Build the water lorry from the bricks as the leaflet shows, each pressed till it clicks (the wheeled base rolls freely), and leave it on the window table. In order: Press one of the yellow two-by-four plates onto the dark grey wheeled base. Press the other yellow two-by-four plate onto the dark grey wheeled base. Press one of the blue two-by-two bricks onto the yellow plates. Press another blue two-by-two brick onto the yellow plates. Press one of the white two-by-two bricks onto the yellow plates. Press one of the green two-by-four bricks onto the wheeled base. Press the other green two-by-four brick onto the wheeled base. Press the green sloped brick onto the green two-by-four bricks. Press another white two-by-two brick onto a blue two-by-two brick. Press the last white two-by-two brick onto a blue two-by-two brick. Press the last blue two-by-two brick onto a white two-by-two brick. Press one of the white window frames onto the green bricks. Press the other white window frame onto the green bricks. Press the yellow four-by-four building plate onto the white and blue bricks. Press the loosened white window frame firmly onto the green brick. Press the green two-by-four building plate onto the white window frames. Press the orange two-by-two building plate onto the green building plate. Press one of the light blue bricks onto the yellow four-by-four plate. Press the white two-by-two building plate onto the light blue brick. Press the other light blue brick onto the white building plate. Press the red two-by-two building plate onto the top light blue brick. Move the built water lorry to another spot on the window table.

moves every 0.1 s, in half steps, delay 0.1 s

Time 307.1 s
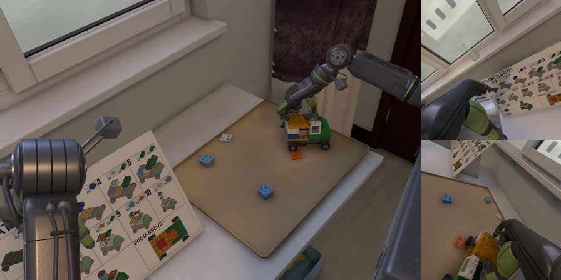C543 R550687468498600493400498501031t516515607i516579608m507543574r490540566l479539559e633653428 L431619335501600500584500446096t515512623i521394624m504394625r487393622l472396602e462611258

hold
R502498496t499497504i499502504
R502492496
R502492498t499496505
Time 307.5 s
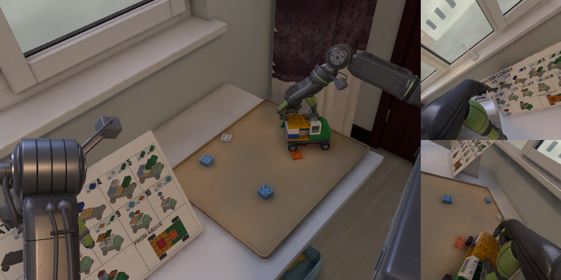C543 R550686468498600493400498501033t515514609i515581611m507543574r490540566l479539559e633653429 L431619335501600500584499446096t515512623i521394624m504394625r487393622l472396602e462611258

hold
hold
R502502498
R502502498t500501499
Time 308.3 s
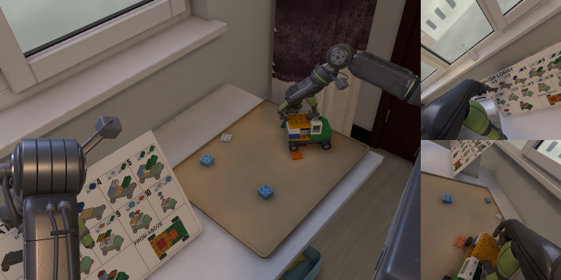C543 R551686468498600493400498501035t515512610i515581612m507543574r490540566l479539559e634653428 L431619335501600500584500446096t515512623i521394624m504394625r487393622l472396602e462611258

hold
R502504498
Rt501505496i501495495
R500504498
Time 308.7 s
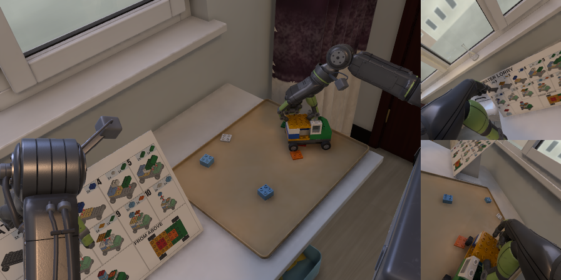C543 R551687468498600494400498501034t515513610i515581612m507543574r490540566l479539559e634653428 L431619335501600500584499446096t515512623i521394624m504394625r487393622l472396602e462611258

R500504498t501504497i500501500
Rt500502500i500495501r500500499
R502502498t500506500i501488500m500500497r500500497l500500498
Rt501511499i503482496
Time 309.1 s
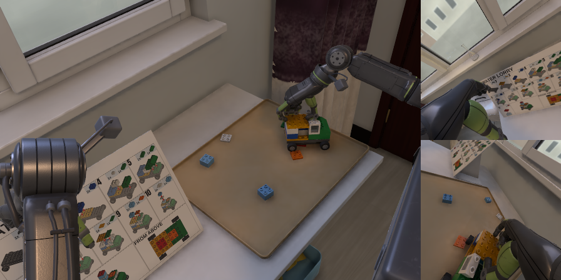C543 R550687468498600493400498501032t516516607i515582611m507543574r490540566l479539559e633654428 L431619335501600500584499446096t515512623i521394624m504394625r487393622l472396602e462611258

Rt501513498m500500497r500500497l501500497
Rm500500497r500500497
Rm500500497r500500497l501501498
R504498498m500500497r500500497l500500498
R504494496502500498500m500500497r500500497l500500498
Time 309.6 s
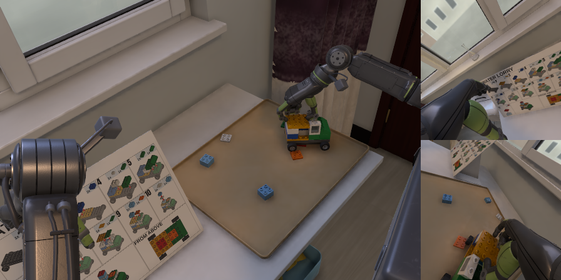C543 R550687468497600494400498501032t516515608i516581611m507543569r490540562l479539556e633654428 L431619335501600500584499446096t515512623i521394624m504394625r487393622l472396602e462611258

R502486496506500499500
R500478498508500499500t500514497m500500497r500501497l500501498
R502474498508500497500
R502472496508500499500m500500497l500501498
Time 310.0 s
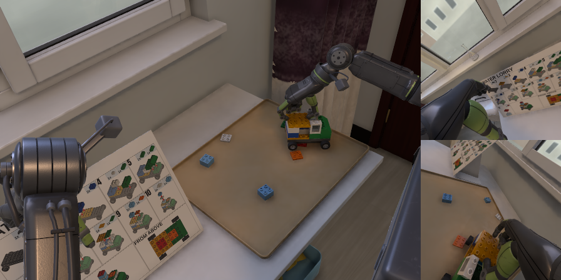C543 R551685468498600497400498501032t516515609i516580611m507544566r491540559l479540554e634653428 L431619335501600500584499446096t515512623i521394624m504394625r487393622l472396602e462611258

R500480496506500499500
R500490498m500501498r499501499l500501499
hold
hold
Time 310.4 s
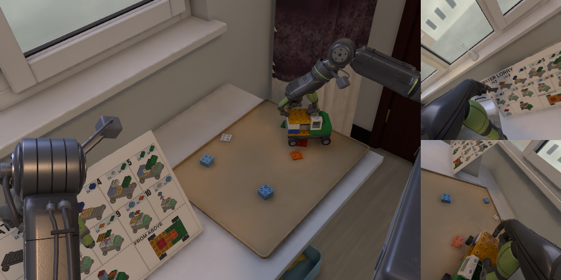C543 R551682468499600501400499501032t516515609i516580611m507544563r490541557l479541552e635651429 L431619335501600500584499446096t515512623i521394624m504394625r487393622l472396602e462611258

R493496493m500501500r500501499
R483496488
R472496481500494500500
R463498476500488500500
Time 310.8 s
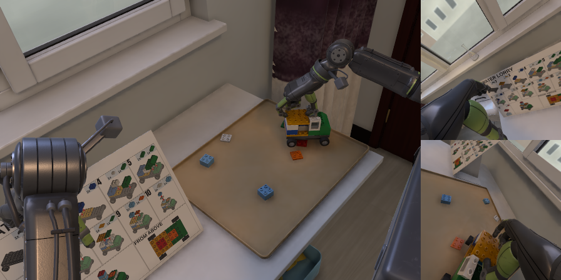C543 R549682467499600501400499501033t516515609i516580611m507545563r490542556l478541551e634651429 L431619335501600500584499446096t515512623i521394624m504394625r487393622l472396602e462611257

R459498472500482500500
R457498473500478500500
R459498474500476500500
R461498474500474500500
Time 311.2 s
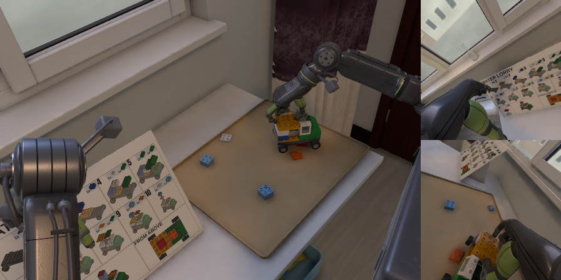C543 R540682462500600500401500488033t516515609i516580611m507545563r490542556l478542551e627652432 L431619335501600500584499446096t515512623i521394624m504394625r487393622l472396602e462611258

R463498474500472500500
R463498476500472500500
R463496476500472500500
R465496476500472500500
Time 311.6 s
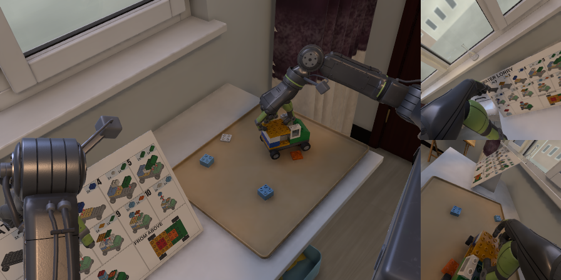C543 R531683457500600500405500468033t516515609i516580611m507545563r490542556l478542551e617655434 L431619335501600500584499446096t515512623i521394624m504394625r487393622l472396602e462611257

R465498476500472500500
R463498476500472500500
R463498476500474500500
R461498476500474500500
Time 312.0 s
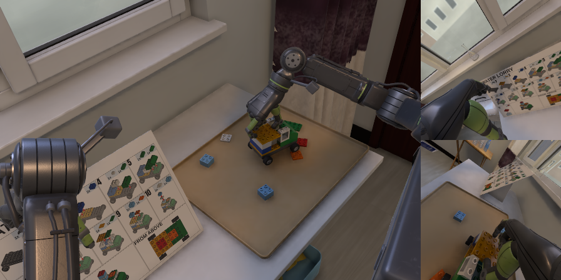C543 R523683452500600500414500448033t516515609i516580611m507545563r490542556l478542551e606657435 L431619335501600500584499446096t515512623i521394624m504394625r487393622l472396602e462610257

R459498474500476500500
R459500474500478500500
R463504476502484500500
R470508479502490500500
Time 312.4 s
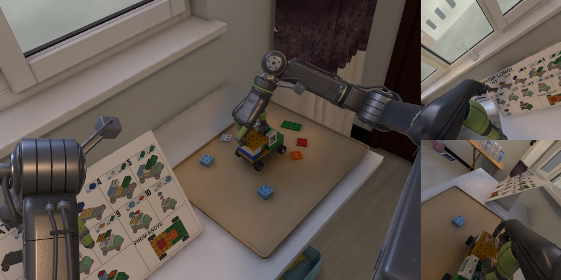C543 R514684446500600500426500433033t516515609i516580611m507545563r490542556l478542551e594657435 L431619335501600500584499446096t515512623i521394624m504394625r487393622l472396602e462610257

R482510486
R493512493
R500510498
R502506498
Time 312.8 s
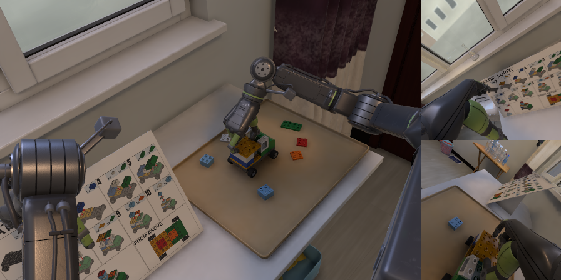C543 R509687443501600500429501430033t516515609i516580611m507545563r490542556l478542551e589658434 L431619335501600500584499446096t515512623i521394624m504394625r487393622l472396602e462610257

R502502498
R500500500
R502500500
R502500498
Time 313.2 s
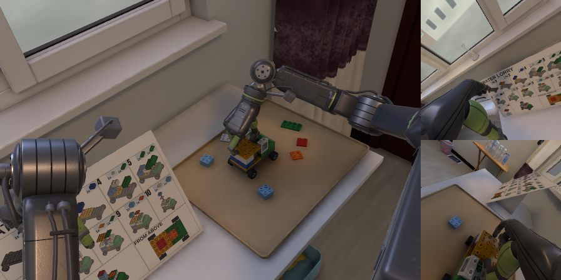C543 R509688444501600500429501430033t516515609i516580611m507545563r490542556l478542551e589659434 L431619335501600500584499446096t515512623i521394624m504394625r487393622l472396602e462610257

hold
hold
hold
Rt499507498i501492498
Rt501500500i500499500
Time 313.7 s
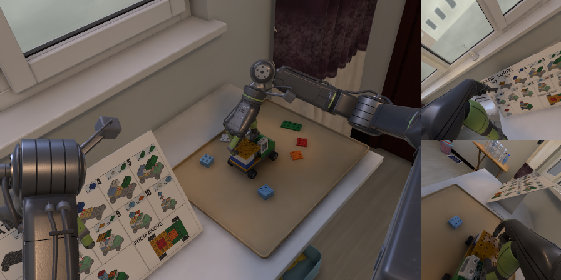C543 R509688444501600500429501430033t516515609i516580611m507545563r490542556l478542551e589659434 L431619335501600500584499446096t515512623i521394624m504394625r487393622l472396602e462610257

R502498498t500498502i500502504
R502496498t500495506i500504507
R502494500t499496506
R502494500t499497505i500502503
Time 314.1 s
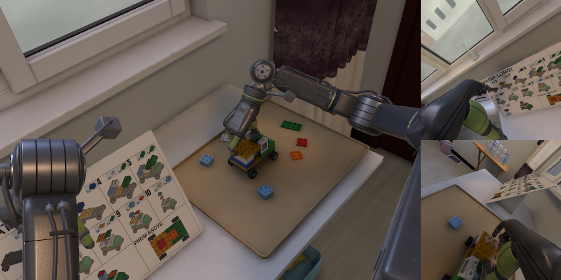C543 R509687443500600500429501430037t515512612i515584616m507545563r490542556l478542551e589659434 L431619335501600500584499446096t515512623i521394624m504394625r487393622l472396602e462610257

R502496500t498498503
R502494500t498499502
R502486502t498499502
R500480502t500499501
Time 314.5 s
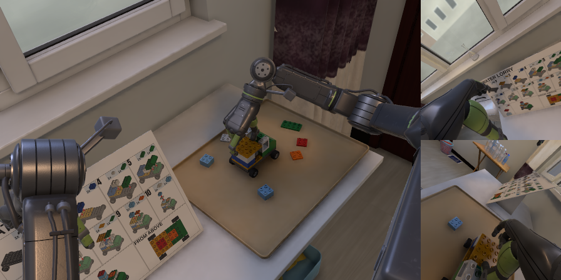C543 R509686443501600501429501430040t514510616i515585618m507545563r490542556l478542551e589658434 L431619335501600500584499446096t515512623i521394624m504394625r487393622l472396602e462611257

R500476500t502499501m500499502r500499502l500499502
R502478498t502499500m500499506r500499504
Rl500498505
Rm500500506r500499506l500499504
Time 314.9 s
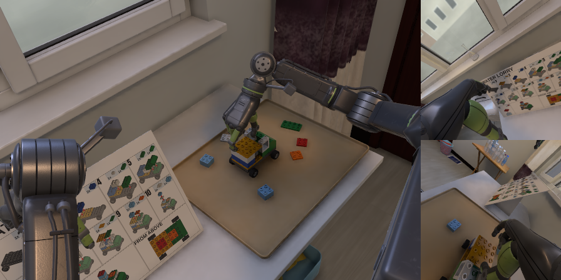C543 R509682443500600501429501430041t515509617i515585618m507544567r490541559l478541553e588657435 L431619335501600500584499446096t515512623i521394624m504394625r487393622l472396602e462611257

Rm500500506r500499505
Rr500499504l501500502
R502498500t500503496i500495492r500500503l501499503
R501498508t500505492
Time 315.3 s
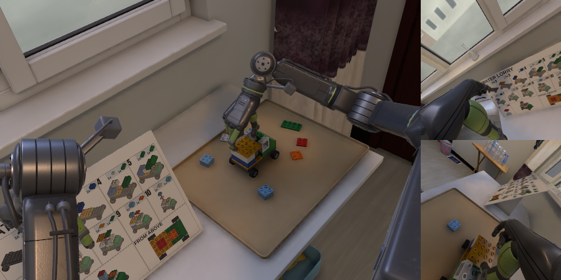C543 R509682444500600500429501430041t515509616i515585618m507544573r490540564l478540557e588657435 L431619335501600500584499446096t515512623i521394624m504394625r487393622l472396602e462610257

R502498520i500496493
R503500528t501504494i501496496
R502500532t501504497i501496498
R502500532t501505498i501496499
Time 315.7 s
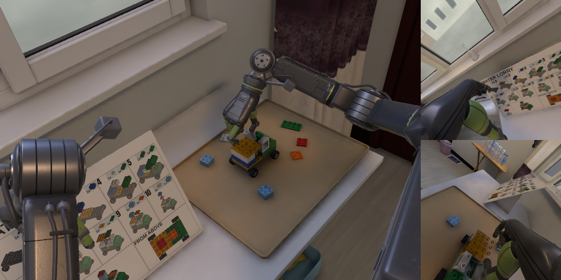C543 R509682449500600500428500430031t516515608i516578608m507544574r490540566l479539559e587656435 L431619335501600500584499446096t515512623i521394624m504394625r487393622l472396602e462610257

R502500532500502500500t500505499i500495500
R504500532t500505500i500495500
R503500530t500504500i500495500
R501500528500500502500t501503500i501495500
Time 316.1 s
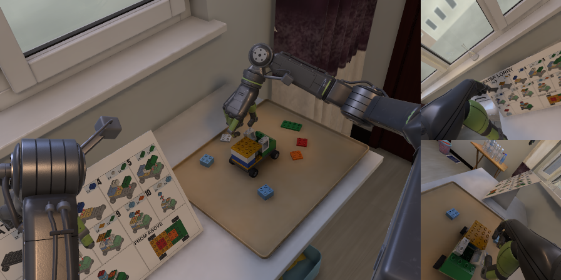C543 R509683456501600500428500431023t516520607i517572608m507544574r490540566l479539559e585653436 L431619335501600500584499446096t515512623i521394624m504394625r487393622l472396602e462610257

R501500524i501495500
R502498520500502500500t501501500i501495500
R502498514t500503500i500495500
R501498510t500504500i500495500
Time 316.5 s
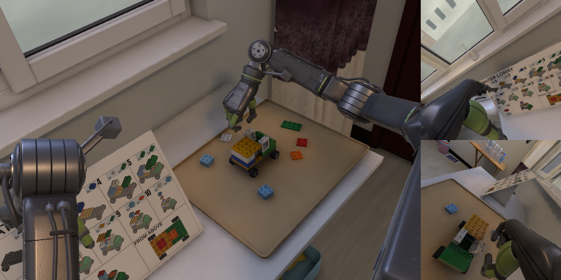C543 R509683461500600499427500431017t517523607i518566608m507544574r490540566l479539559e582651437 L431619335501600500584499446096t515512623i521394624m504394625r487393622l472396602e462610257

R503500506t500504500i500495500
R502506502t501504500i501495500
R502514498t501504500i501495500
R502518498t501504500i501495500
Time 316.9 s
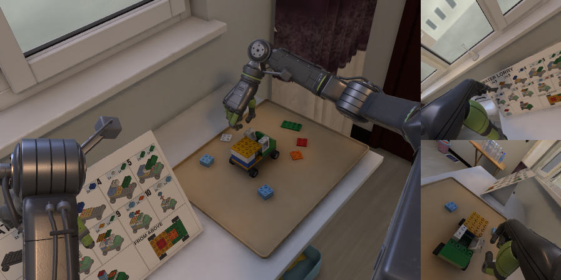C543 R509684463500600499427500431009t517528607i518560608m507544574r490540566l479539559e581650437 L431619335501600500584499446096t515512623i521394624m504394625r487393622l472396602e462610257

R502516498t500504500i501495500
R502510498t499504500i500495500
R502506498t499504499i500495499
Rt500504499
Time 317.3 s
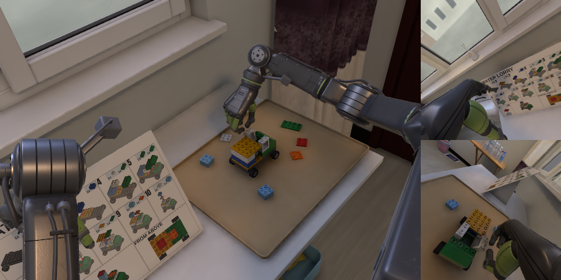C543 R510688463500600499427500431001t517533607i519554608m507544574r490540566l479539559e581651436 L431619335501600500584499446096t515512623i521394624m504394625r487393622l472396602e462610257

Rt500504500
Rt500504500
Rt500504500i500499500
Rt500504500
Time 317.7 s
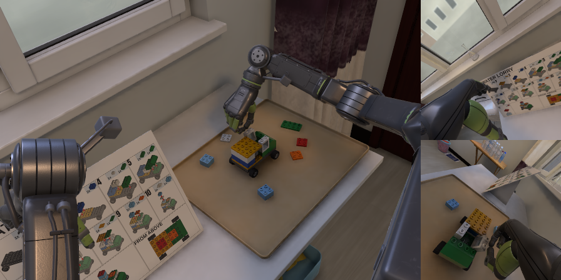C543 R510688463500600499427500431000t517537607i519552608m507544574r490540566l479539559e581652436 L431619335501600500584499446096t515512623i521394624m504394625r487393622l472396602e462610257

R504498496t500505500
R505498493t500500499
R505498493t501502498i501497498m500499499r500500499l500501499
R505498491m500500497r500500497l500501498
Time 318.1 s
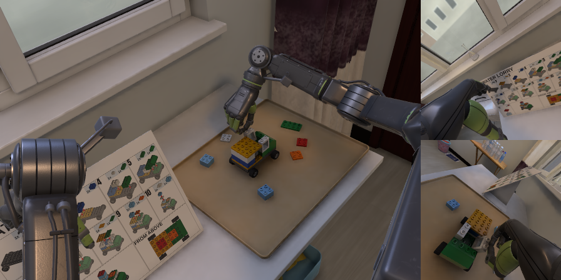C543 R510688462500600500427500431000t517539607i519552608m507544574r490540566l479539559e582652436 L431619335501600500584499446096t515512623i521394624m504394625r487393622l472396602e462610257

R507498491t501506497i501494497
R505498493t500502499i500498499m500500497r500500497l501500497
R505498493t500502499m500500497r500500497l501500498
Rr500501498l500501498
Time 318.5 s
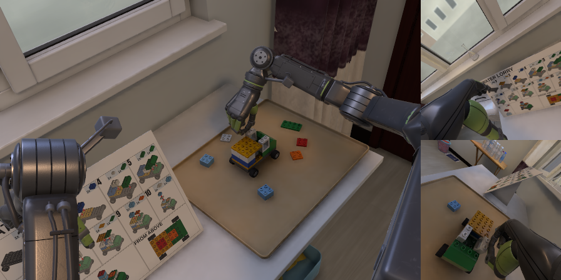C543 R511688461500600500427500431000t517540606i519551607m507544570r490540563l479539556e584653436 L431619335501600500584499446096t515512623i521394624m504394625r487393622l472396602e462610257

R504500496r500501498
hold
hold
hold
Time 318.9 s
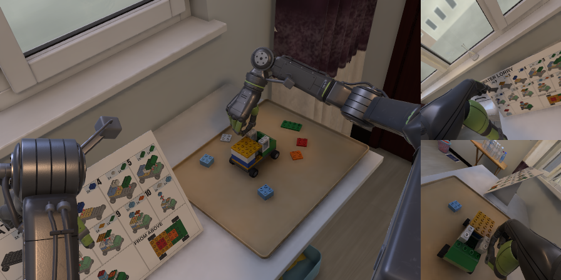C543 R511689460500600500427500431000t517540606i519551607m507544568r490541560l478540555e585654436 L431619335501600500584499446096t515512623i521394624m504394625r487393622l472396602e462610257

R500494500
R498490500
R498486500t500501499i500499499
R500486500500502500500
R502484498500510500500
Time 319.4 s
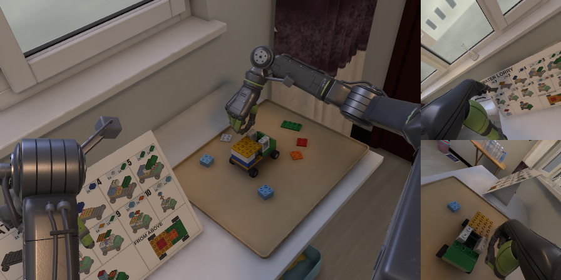C543 R511687460500600500427500431000t517539606i519551607m507544568r490541560l478540555e584653436 L431619335501600500584499446096t515512623i521394624m504394625r487393622l472396602e462610257

R504484498502522500500
R506488497502540500500
R506492497500552500500
R508494495500556502500
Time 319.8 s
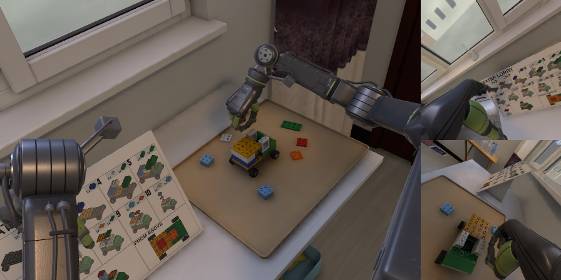C543 R511685460500600500416500445000t517539606i519551607m507544568r490541560l478540555e589654436 L431619335501600500584499446096t515512623i521394624m504394625r487393622l472396602e462610257

R508494495500560500500
R506496495500560500500
R506496495500558500500
R508498495500560500500
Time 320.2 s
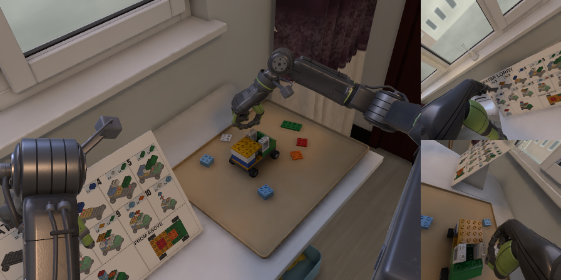C543 R512684460500600500401500487000t517539606i519551607m507544568r490541560l478541555e600658435 L431619335501600500584499446096t515512623i521394624m504394625r487393622l472396602e462610257

R506498495500560500500
R506496495500560500500
R508496495500560500500
R508498495500558500500
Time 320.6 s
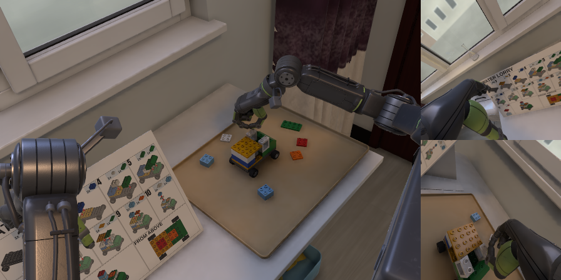C543 R514683459500600500405500532000t517539606i519551607m507544568r490541560l478541555e606660433 L431619335501600500584499446096t515512623i521394624m504394625r487393622l472396602e462611257

R508498495500556500500t500502499
R507500493500546500500
R507500493500534500500
R506498495500518500500
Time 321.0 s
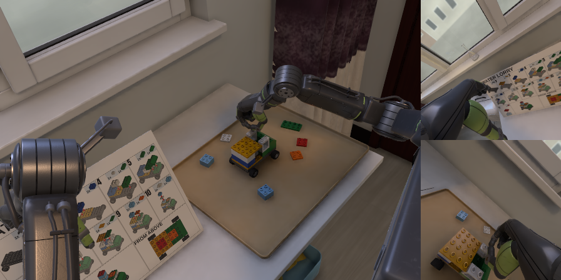C543 R515684458499600500426499567000t517539606i519551607m507544568r490541560l478541555e604664431 L431619335501600500584499446096t515512623i521394624m504394625r487393622l472396602e462611257

R504498498
Rt501502499
hold
hold
R500502500
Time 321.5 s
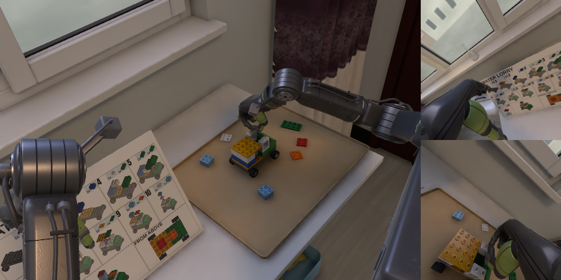C543 R516684458499600500431499573000t518539606i519551607m507544568r490541560l478541555e603664431 L431619335501600500584499446096t515512623i521394624m504394625r487393622l472396602e462611257

R498506502
R498508500
R500508500
R502508498
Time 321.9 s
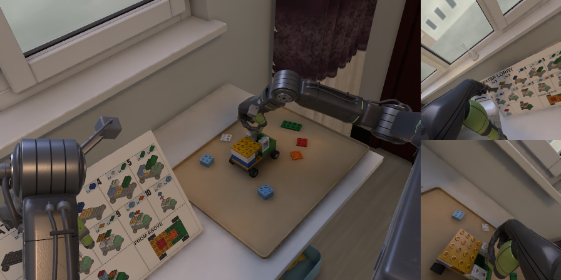C543 R515685458499600500431499573000t518539606i519551607m507544568r490541560l478541555e603665430 L431619335501600500584499446096t515512623i521394624m504394625r487393622l472396602e462611257

R502506498
R502512498t501509496i502492496
R502516498t502516491i503486491m500500499l500500499
R502520498t503519489i504483489m500500497r499501498l500500498
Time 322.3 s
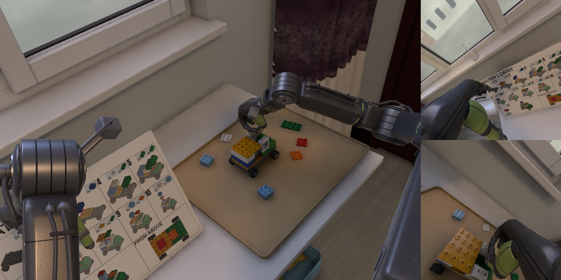C543 R515686458499600501431499573000t518540605i519551606m507544568r490541560l478541555e604665430 L431619334501600500584500446096t515512623i521394624m504394625r487393622l472396602e462610257

R504526498r500501497l500501498
R504526500498500496500m500500497l501501498
Rm500501497r500501498l500501498
R504516500
